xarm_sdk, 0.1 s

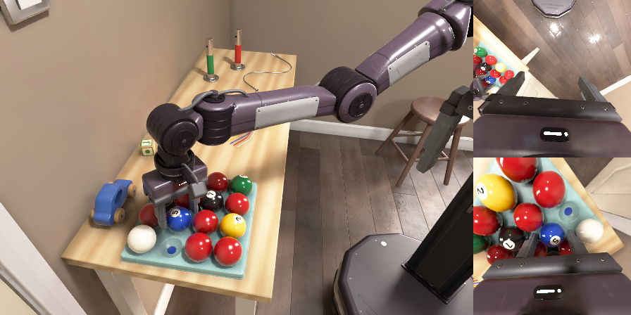R 703 -336 848, 8 0 -100, 99 6 8, 61. L 512 24 1125, 0 0 -100, 0 100 0, 110. Camera 827 49 1344, -43 -62 -66, -83 56 1
right.set_servo_cartesian([702.6, -336.3, 848.3, 175.5, 0.3, 93.7])
right.set_gripper_position(471)
left.set_servo_cartesian([511.5, 23.9, 1124.9, 179.9, -0.1, 180.0])
left.set_gripper_position(850)

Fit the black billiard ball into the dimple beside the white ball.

right.set_servo_cartesian([700.9, -335.9, 876.8, 175.5, 0.3, 93.7])
left.set_servo_cartesian([511.6, 24.0, 1124.9, 179.9, 0.0, 180.0])
